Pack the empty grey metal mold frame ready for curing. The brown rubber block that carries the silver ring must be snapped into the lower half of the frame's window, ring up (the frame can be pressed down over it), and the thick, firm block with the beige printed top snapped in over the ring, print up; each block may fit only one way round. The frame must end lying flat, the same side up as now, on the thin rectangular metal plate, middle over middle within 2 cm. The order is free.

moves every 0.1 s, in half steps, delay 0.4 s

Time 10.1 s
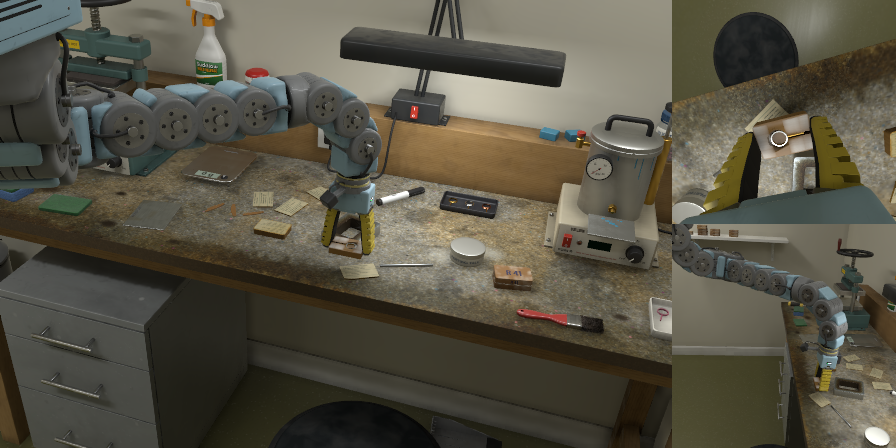C530 R516693554498600493405500530063e470612531

B500485500
hold
hold
hold
hold
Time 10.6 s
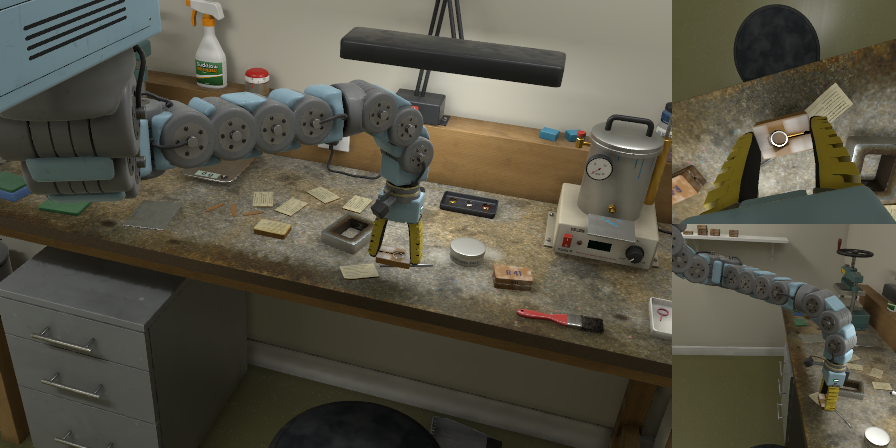C530 R537693547498600493405500530063e491612525

hold
hold
R492500514500520500500
R482500529497540501500
R475500541497554501500
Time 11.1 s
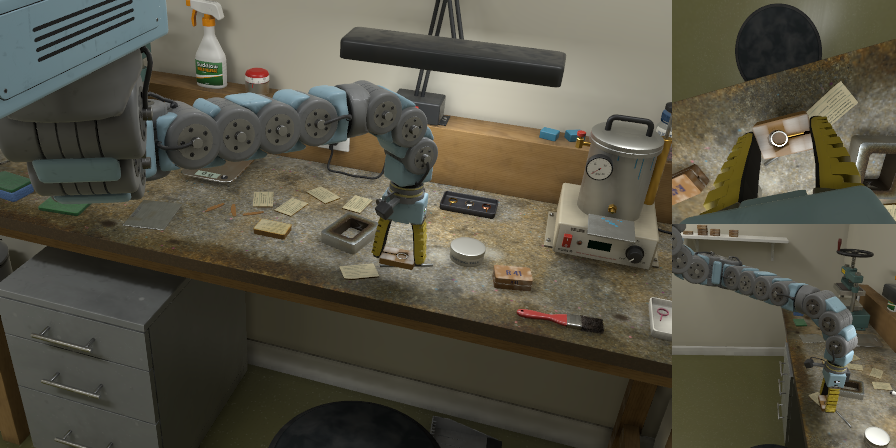C530 R538693547498600493405500530063e492613524

R474502545499562502500
R473500547499564502500
R472500548498566504500
R470502547500566504500
R471502546500566504500
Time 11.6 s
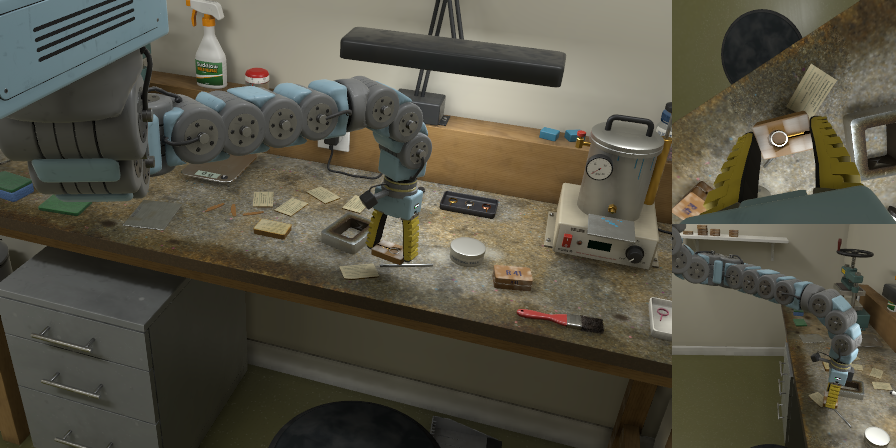C530 R534693554495600492419501559063e492611528

R471502546500566504500
R474500548501566503500
R473500549501566503500
R471500550501564503500
R472500548501564503500
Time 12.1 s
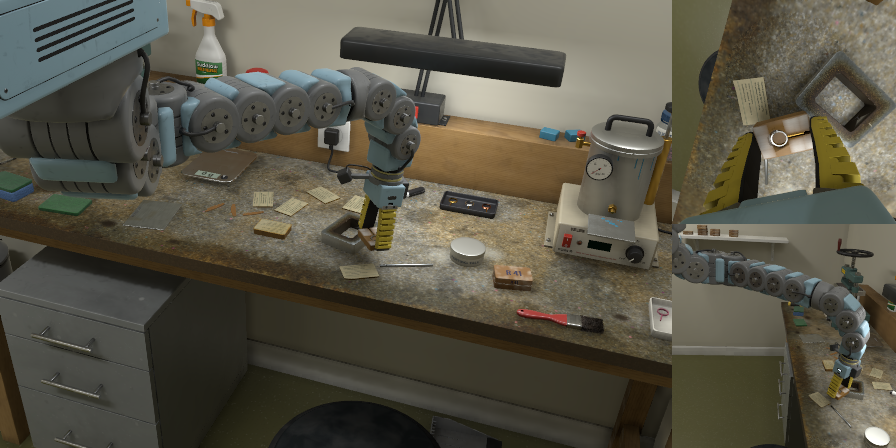C530 R526694567488599496470500595063e493609535

R473502547501564503500
R477502538501556503500
R482500529504542502500
R491500518503522499500
hold
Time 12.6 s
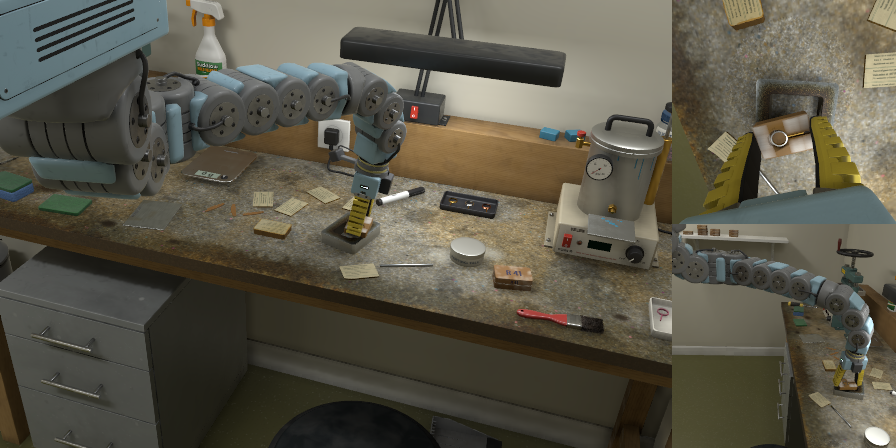C530 R518694581486599504532501595063e491607540

R501500498500500500500
hold
hold
hold
R502510501500502500500
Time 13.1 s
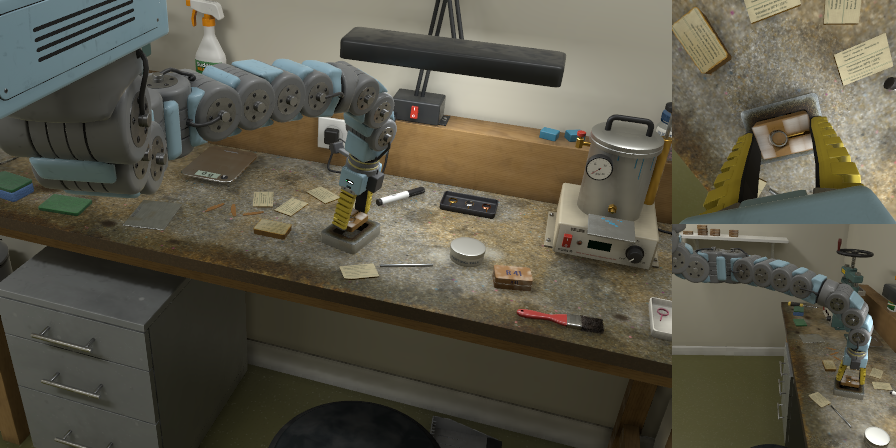C530 R515694586487599509555500583063e489606542

R502518501
R501518498
R500510500
R503504499
R506502497
R506500497497500496500
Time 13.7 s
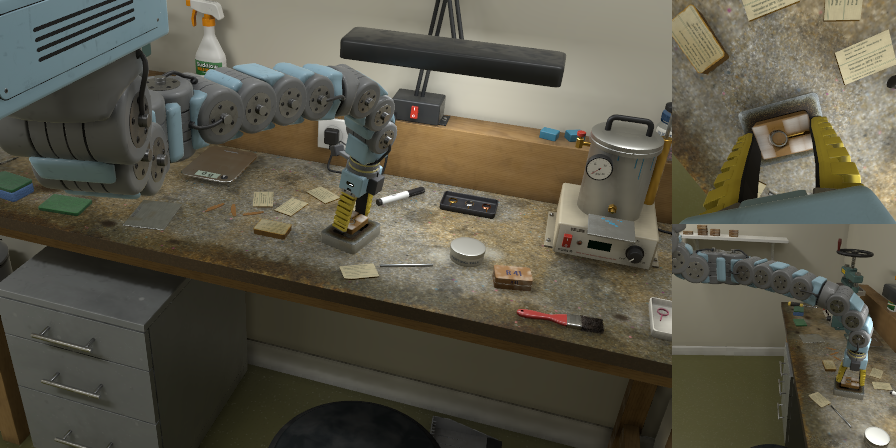C530 R515697586486599509556500583063e489609542

R505502498495500493500
R500504500494500490500
R498504499493500492500
R498504499494500494500
R500504500
